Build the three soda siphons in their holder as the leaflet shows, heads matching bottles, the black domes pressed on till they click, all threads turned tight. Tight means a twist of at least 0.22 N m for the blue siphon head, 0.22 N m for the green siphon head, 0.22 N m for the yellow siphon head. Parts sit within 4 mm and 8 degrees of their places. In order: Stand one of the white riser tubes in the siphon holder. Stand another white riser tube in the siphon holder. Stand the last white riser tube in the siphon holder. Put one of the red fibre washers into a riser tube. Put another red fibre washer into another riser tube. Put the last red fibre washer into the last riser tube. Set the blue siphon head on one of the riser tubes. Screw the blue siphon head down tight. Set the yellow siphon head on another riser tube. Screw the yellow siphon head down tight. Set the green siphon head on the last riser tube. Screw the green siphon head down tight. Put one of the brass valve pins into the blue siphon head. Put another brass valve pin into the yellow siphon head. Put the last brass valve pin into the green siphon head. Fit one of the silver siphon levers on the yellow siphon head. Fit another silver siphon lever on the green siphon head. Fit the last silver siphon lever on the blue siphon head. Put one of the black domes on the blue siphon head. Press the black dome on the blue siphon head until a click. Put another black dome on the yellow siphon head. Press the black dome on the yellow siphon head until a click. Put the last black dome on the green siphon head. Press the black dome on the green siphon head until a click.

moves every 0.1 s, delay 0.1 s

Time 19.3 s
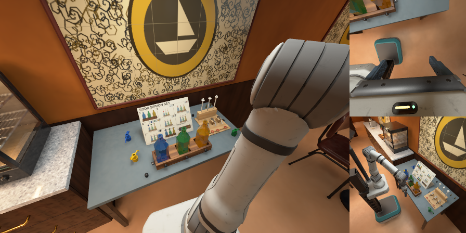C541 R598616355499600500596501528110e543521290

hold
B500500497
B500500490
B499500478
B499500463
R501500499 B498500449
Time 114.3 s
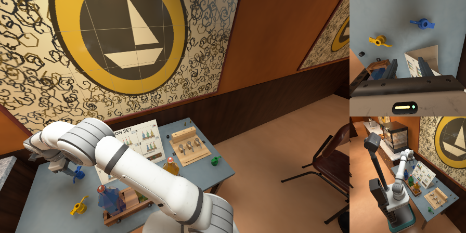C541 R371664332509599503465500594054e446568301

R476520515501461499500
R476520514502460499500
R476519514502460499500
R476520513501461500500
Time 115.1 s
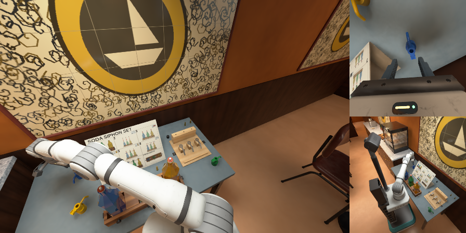C541 R352682343502599513401501511054e435597305

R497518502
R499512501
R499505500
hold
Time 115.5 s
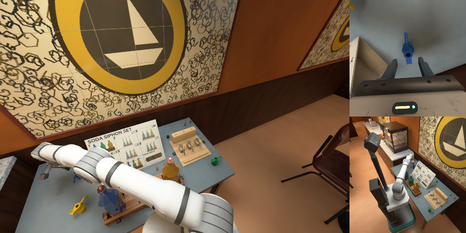C541 R350689344500599514400500500054e434604305

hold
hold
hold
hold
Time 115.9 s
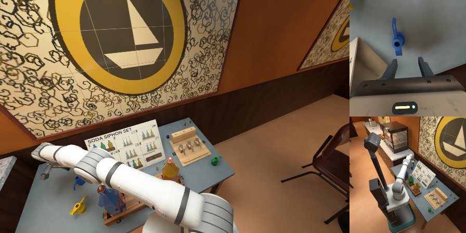C541 R350689344500599514400500501054e434605305

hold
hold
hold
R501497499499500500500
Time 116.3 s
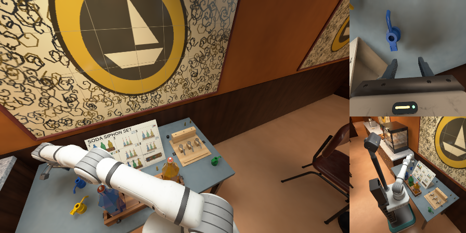C541 R350689344500599514400500501054e434604305

R503493496498500500500
R507491490497500500500
R510491484495499500500
R512492479492499500500
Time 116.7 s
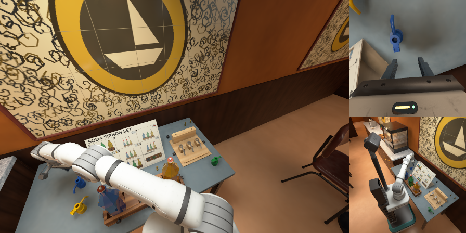C541 R352687341500599511400500501054e435600305

R513494479492499499500
R510501484494499499500
R507508489496499500500
R504512494
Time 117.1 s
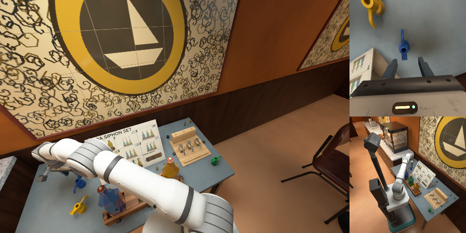C541 R356685334500600502400500499054e436590304

R502512497
R500509499
hold
hold
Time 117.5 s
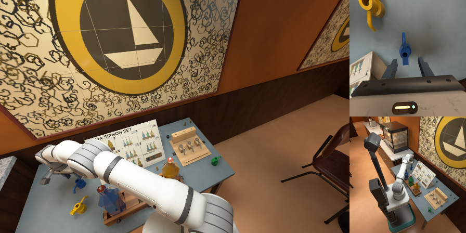C541 R357690333500600500400500499054e436591304

hold
hold
R502505496500501500500
R504511493
R505517493500501500500
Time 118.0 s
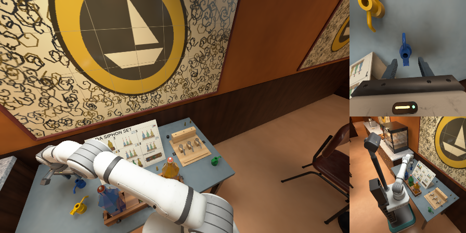C541 R357692332500600500400500500054e436591304

R504521495
R502523498
R501521499
R500512500
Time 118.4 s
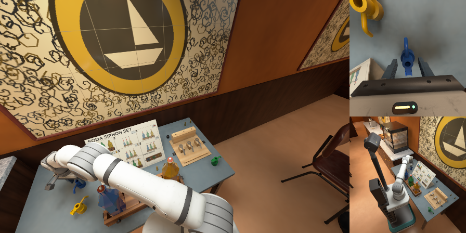C541 R359700330500600500400500500054e435594304

hold
R500500500
R500500500500501500464
hold
R500499500500500500500
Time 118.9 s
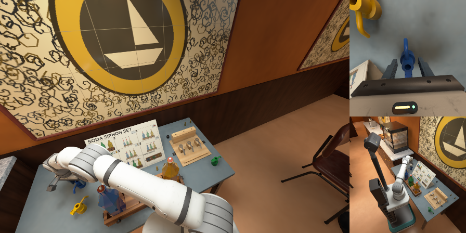C541 R359703330500600500400500501054e435597304

hold
hold
hold
hold
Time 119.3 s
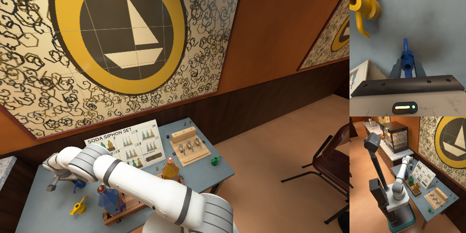C541 R359702330500600500400500501028e435596304

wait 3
R500493500
R501485500
R504474498500502500500
R509466496500504500500
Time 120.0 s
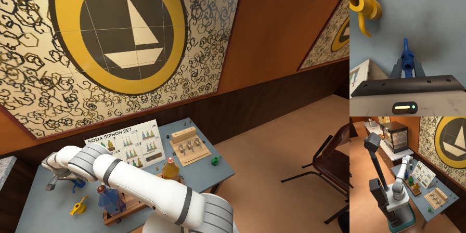C541 R359700330500600500400500501027e435594303

R517461492500509500500
R526462488500515500500
R532462486499518500500
R534461485499519500500
